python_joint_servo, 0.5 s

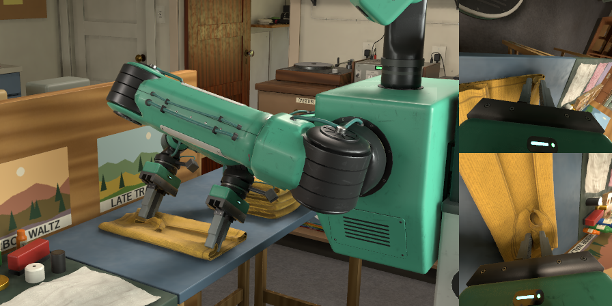R joints 72 26 -78 79 -82 63 -134, 671 -5 32, 0 60 -80, 0 80 60, 17. L joints 103 1 -119 106 100 -95 98, 433 46 28, 2 59 -81, 1 81 59, 17. Torso joints 494. Base. Camera -310 1120 579, 53 -81 -25, -84 -55 1
right.servo_j([1.263, 0.451, -1.359, 1.385, -1.428, 1.102, -2.341])
right.gripper.move(0.017)
left.servo_j([1.796, 0.019, -2.084, 1.854, 1.751, -1.653, 1.718])
left.gripper.move(0.017)
torso.move(0.494)
base.move(0.000, 0.000, 0.000)

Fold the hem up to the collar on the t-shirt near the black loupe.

right.servo_j([1.366, 0.387, -1.457, 1.367, -1.522, 1.231, -2.215])
right.gripper.move(0.030)
left.servo_j([1.806, 0.142, -2.033, 1.951, 1.688, -1.499, 1.713])
left.gripper.move(0.025)
